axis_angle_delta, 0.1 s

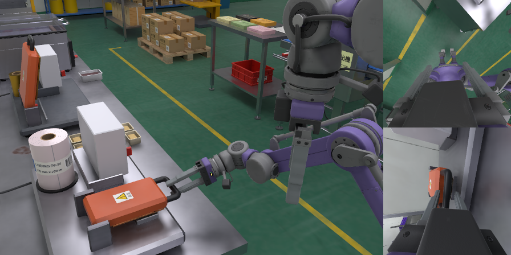R 619 -378 969, 78 53 -34, -24 -24 -94, 36. L 286 -13 1333, 0 0 -100, 0 -100 0, 80. Camera 312 458 1653, 25 -85 -47, -96 -28 0

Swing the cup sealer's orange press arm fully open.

right position: 0.0 0.0 0.0; rotation: -0.43 0.39 0.82 0.1; gripper: 3.2
left position: 0.0 0.0 0.0
